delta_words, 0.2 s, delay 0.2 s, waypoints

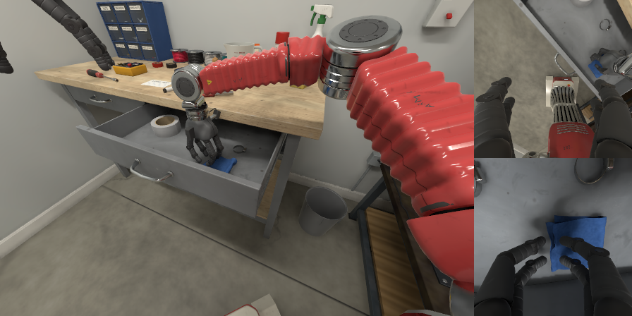R -100 355 406, 4 100 -2, 87 -4 -50, 21, tips 18 -18 147, 18 18 146, -18 19 146, -18 -19 146. L -306 59 306, 0 100 0, 93 0 36, 126, tips 18 74 147, 18 -74 147, -18 -74 147, -18 74 147. Camera 1131, 0 66 75, 100 0 0

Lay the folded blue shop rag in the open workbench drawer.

R down 1 tipaway 0 open 1t500500500i500500500m500500500r500500500 L right 0
